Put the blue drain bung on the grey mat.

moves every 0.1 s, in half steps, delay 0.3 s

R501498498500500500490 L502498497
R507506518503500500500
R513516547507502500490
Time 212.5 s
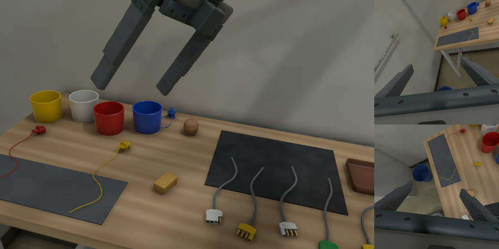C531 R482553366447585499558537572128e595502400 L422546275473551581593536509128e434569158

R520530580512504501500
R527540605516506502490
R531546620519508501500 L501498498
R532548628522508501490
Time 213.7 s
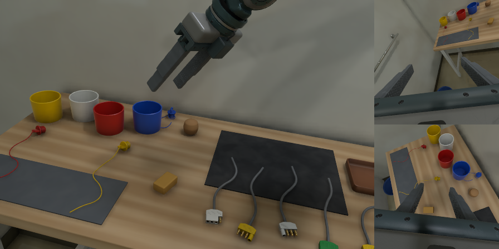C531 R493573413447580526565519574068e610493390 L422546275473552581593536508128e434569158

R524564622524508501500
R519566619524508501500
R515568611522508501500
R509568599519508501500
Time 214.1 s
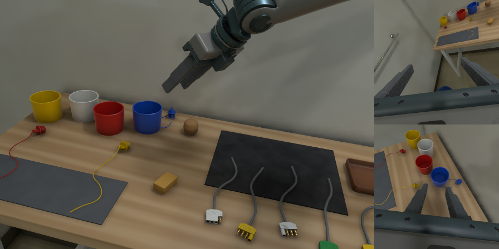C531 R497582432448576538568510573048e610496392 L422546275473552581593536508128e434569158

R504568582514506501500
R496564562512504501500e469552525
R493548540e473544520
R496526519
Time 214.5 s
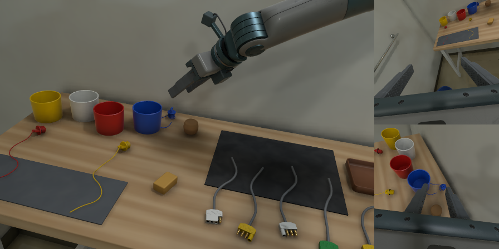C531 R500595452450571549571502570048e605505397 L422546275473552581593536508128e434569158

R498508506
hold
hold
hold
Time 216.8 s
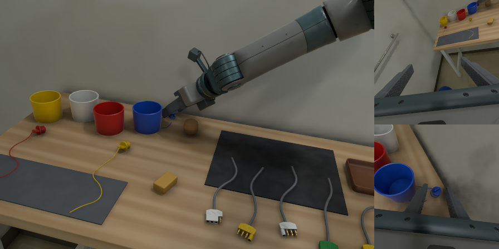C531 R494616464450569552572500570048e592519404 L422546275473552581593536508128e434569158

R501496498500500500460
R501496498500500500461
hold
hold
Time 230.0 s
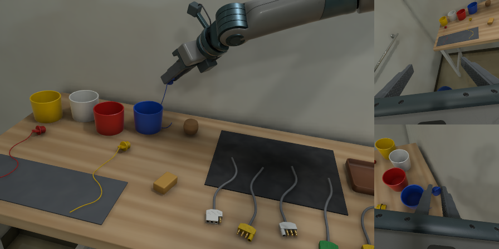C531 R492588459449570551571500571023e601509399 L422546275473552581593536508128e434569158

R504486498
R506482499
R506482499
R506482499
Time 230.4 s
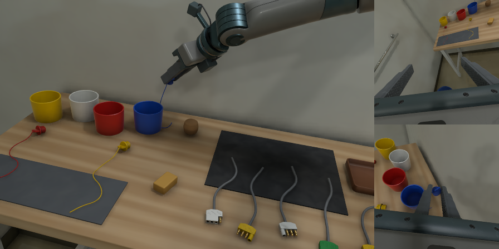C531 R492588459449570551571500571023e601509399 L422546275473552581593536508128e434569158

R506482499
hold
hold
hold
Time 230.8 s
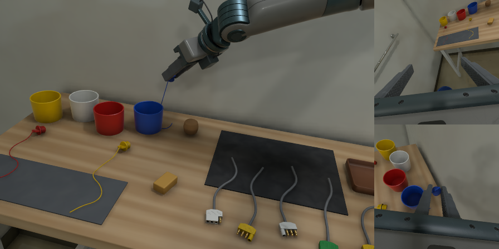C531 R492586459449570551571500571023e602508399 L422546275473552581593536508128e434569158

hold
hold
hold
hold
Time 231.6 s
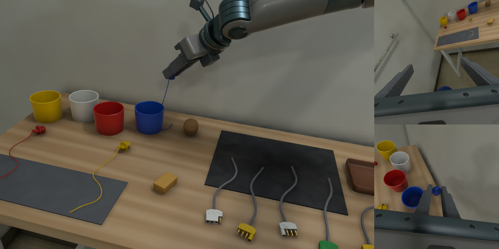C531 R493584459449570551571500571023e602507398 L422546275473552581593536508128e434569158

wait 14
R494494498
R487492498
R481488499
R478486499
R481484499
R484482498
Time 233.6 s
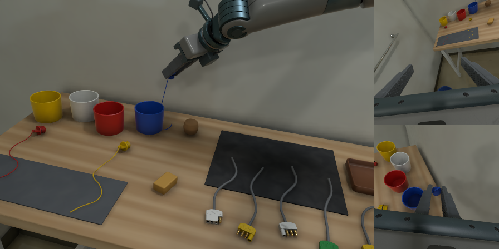C531 R492584459449570551571500571023e602507399 L422546275473552581593536508128e434569158

R487480498
R490480500
R491480498
R493482500
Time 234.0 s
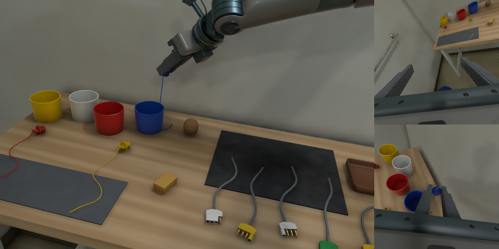C531 R488582460449570551571500571023e599508400 L422546275473552581593536508128e434569158

R494484498
R497486498
R498488499
hold
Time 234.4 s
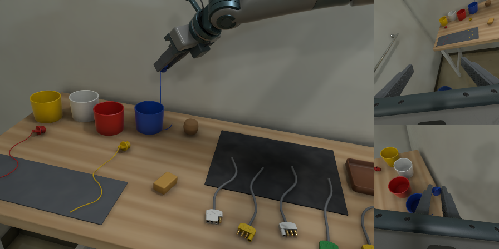C531 R486580460449570551571500571023e599508400 L422546275473552581593536508128e434569158

hold
hold
hold
hold
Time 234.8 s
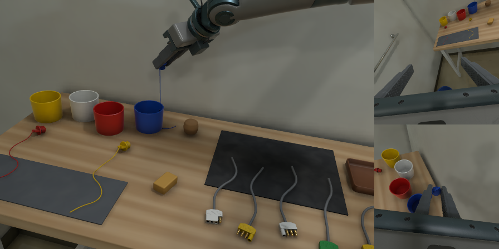C531 R486578460449570551571500571023e598508400 L422546275473552581593536508128e434569158

hold
hold
hold
hold
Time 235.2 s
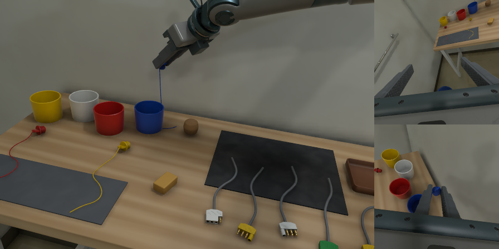C531 R486578460449570551571500571023e598508400 L422546275473552581593536508128e434569158

hold
hold
hold
hold
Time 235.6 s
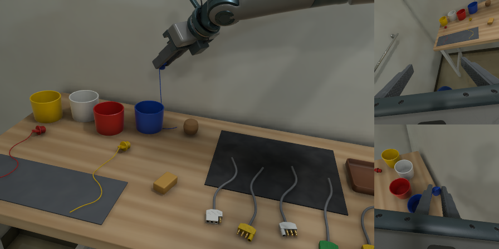C531 R486578460449570551571500571023e598508400 L422546275473552581593536508128e434569158

hold
hold
hold
hold
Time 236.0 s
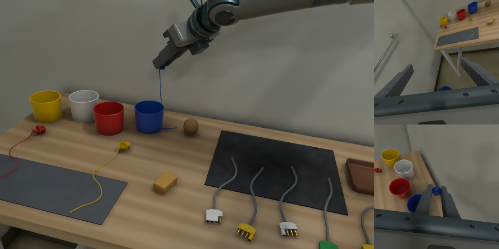C531 R486578460449570551571500571023e598508400 L422546275473552581593536508128e434569158

hold
hold
hold
hold
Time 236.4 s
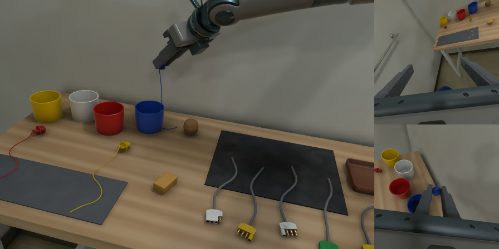C531 R486578460449570551571500571023e598508400 L422546275473552581593536508128e434569158

hold
hold
hold
hold
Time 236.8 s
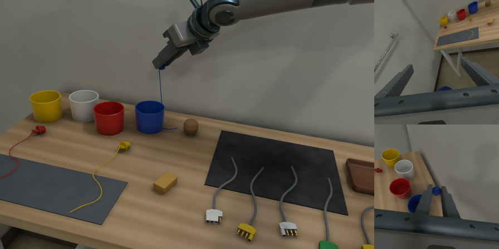C531 R486578460449570551571500571023e598508400 L422546275473552581593536508128e434569158

hold
hold
hold
hold
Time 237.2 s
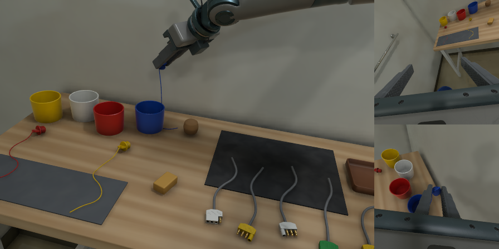C531 R486578460449570551571500571023e598508400 L422546275473552581593536508128e434569158

hold
hold
hold
hold
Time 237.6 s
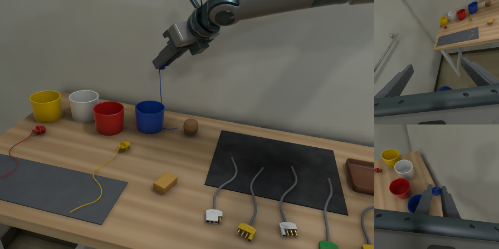C531 R486578460449570551571500571023e598508400 L422546275473552581593536508128e434569158

hold
hold
hold
hold
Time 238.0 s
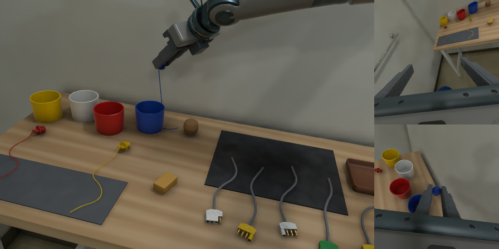C531 R486578460449570551571500571023e598508400 L422546275473552581593536508128e434569158

hold
hold
hold
hold
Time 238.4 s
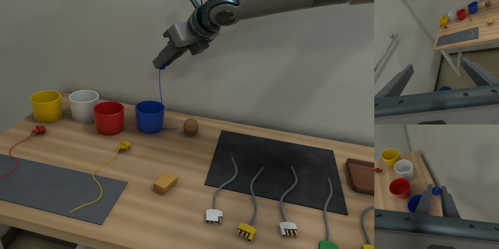C531 R486578460449569551571500571023e598508400 L422546275473552581593536508128e434569158

hold
hold
hold
hold
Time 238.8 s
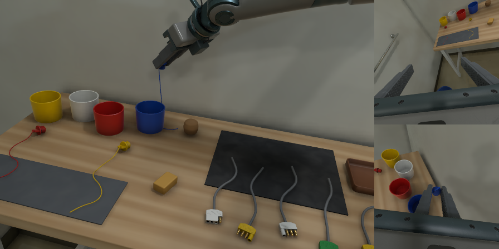C531 R486578460449570551571500571023e598508400 L422546275473552581593536508128e434569158

hold
hold
hold
hold
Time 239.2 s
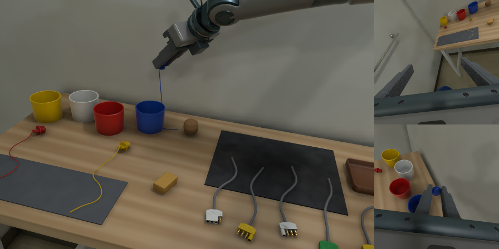C531 R486578460449570551571500571023e598508400 L422546275473552581593536508128e434569158

hold
hold
hold
hold
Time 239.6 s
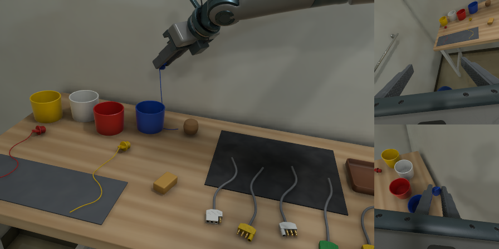C531 R486578460449570551571500571023e598508400 L422546275473552581593536508128e434569158

hold
hold
hold
R505492494
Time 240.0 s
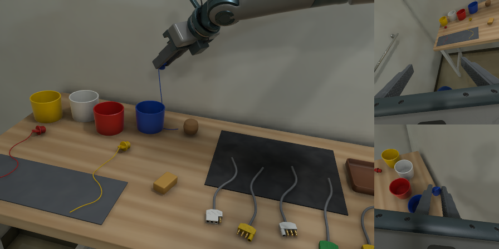C531 R486578460449569551571500571023e598508400 L422546275473552581593536508128e434569158

R509488492
R513484490
R513482490
R511482488
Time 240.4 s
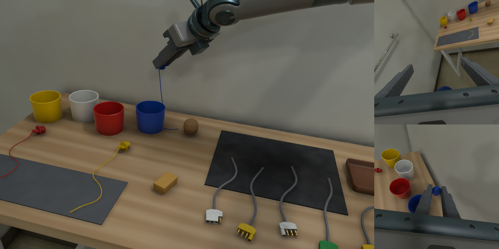C531 R486578460449570551571500571023e599508400 L422546275473552581593536508128e434569158

R511484488
R511484488
R513484490
R513482490
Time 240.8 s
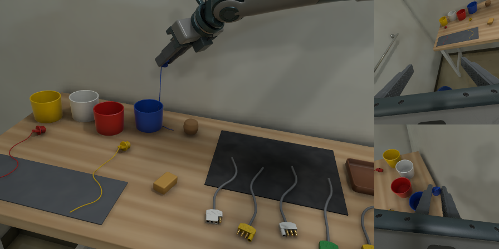C531 R488575458449570551571500571023e601506399 L422546275473552581593536508128e434569158

R512484491
R509484492e507504498
R509488492e507504498
hold
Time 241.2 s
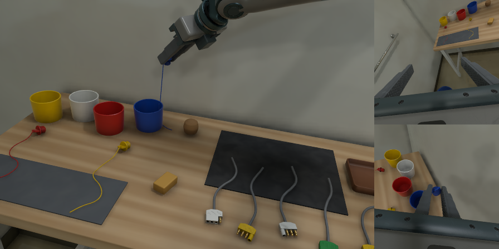C531 R489573457449569551571500571023e602505398 L422546275473552581593536508128e434569158

hold
R502496497
hold
hold
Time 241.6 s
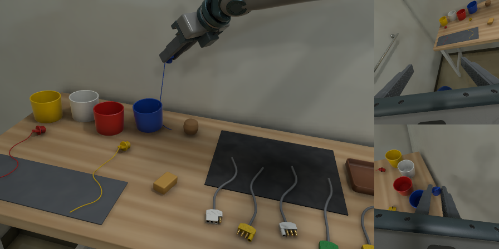C531 R490572456449569551571500571023e604505397 L422546275473552581593536508128e434569158

hold
hold
hold
hold
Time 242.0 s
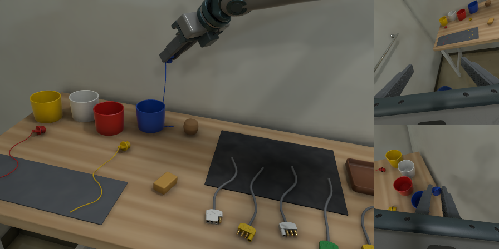C531 R491572456449570551571500571023e604505397 L422546275473552581593536508128e434569158

hold
hold
hold
hold
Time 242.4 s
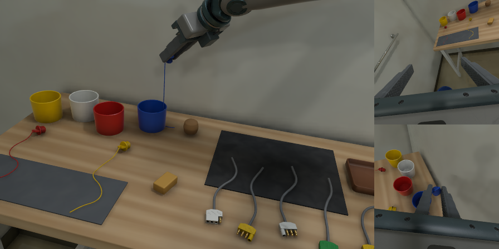C531 R491572456449570551571500571023e604505397 L422546275473552581593536508128e434569158

hold
hold
hold
hold
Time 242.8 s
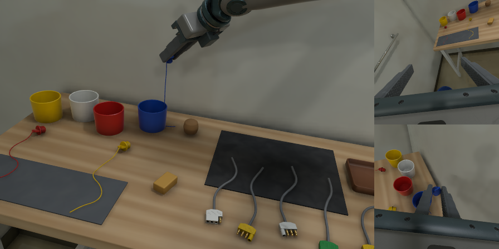C531 R491572456449570551571500571023e604505397 L422546275473552581593536508128e434569158

hold
hold
hold
hold
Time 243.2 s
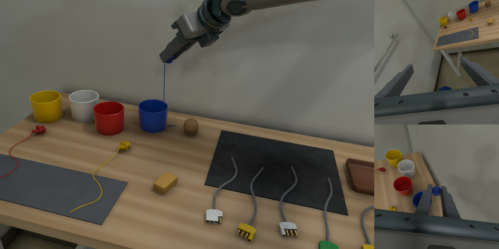C531 R491572456449570551571500571023e604505397 L422546275473552581593536508128e434569158

hold
hold
hold
hold
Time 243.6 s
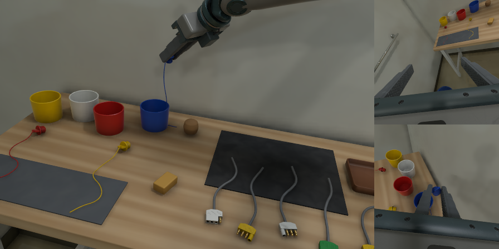C531 R491572456449570551571500571023e604505397 L422546275473552581593536508128e434569158

hold
hold
hold
hold
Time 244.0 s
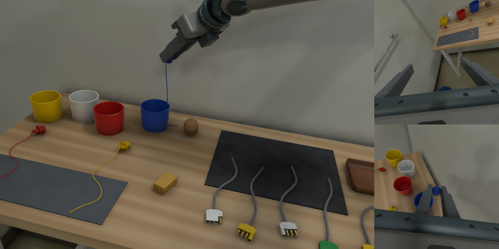C531 R491572456449570551571500571023e604505397 L422546275473552581593536508128e434569158

hold
hold
hold
hold
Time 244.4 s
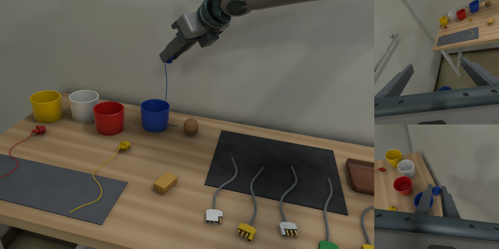C531 R491572456449570551571500571023e604505397 L422546275473552581593536508128e434569158

hold
hold
hold
hold
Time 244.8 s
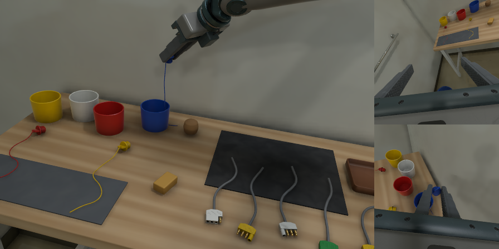C531 R490572456449569551571500571023e604505397 L422546275473552581593536508128e434569158

hold
hold
hold
hold
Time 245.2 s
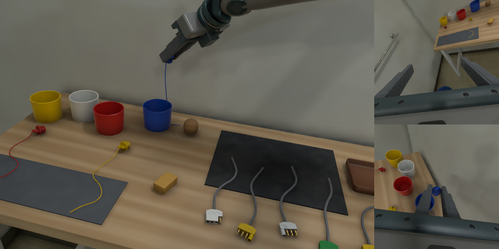C531 R491572456449569551571500571023e604505397 L422546275473552581593536508128e434569158

hold
hold
hold
R502496497
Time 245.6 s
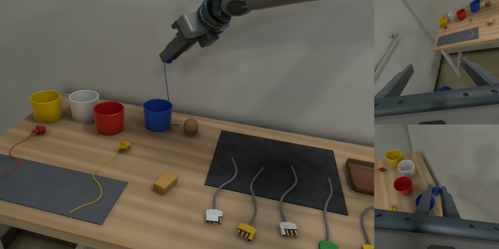C531 R490572456449570551571500571023e604505397 L422546275473552581593536508128e434569158

hold
hold
hold
hold
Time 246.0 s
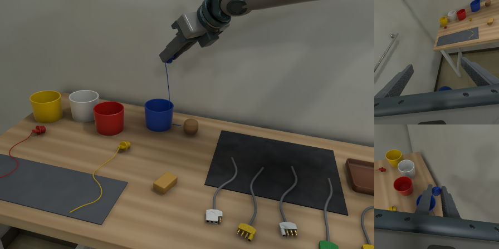C531 R491572456449570551571500571023e604505397 L422546275473552581593536508128e434569158

hold
hold
hold
hold
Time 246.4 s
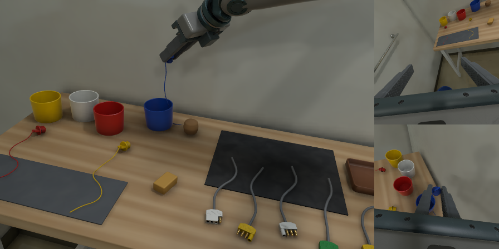C531 R491572456449570551571500571023e604505397 L422546275473552581593536508128e434569158

hold
hold
hold
hold
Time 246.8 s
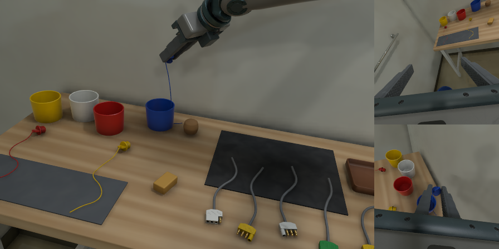C531 R491572456449570551571500571023e604505397 L422546275473552581593536508128e434569158

hold
R502494497
R504490495
R505486494
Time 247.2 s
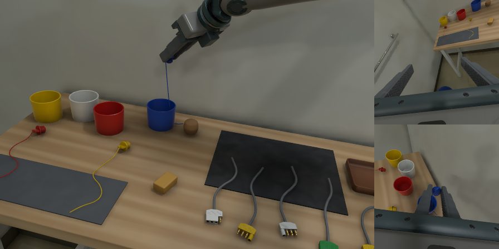C531 R491572456449570551571500571023e604505397 L422546275473552581593536508128e434569158

R504486491
R504484491
R505486494
R505486494
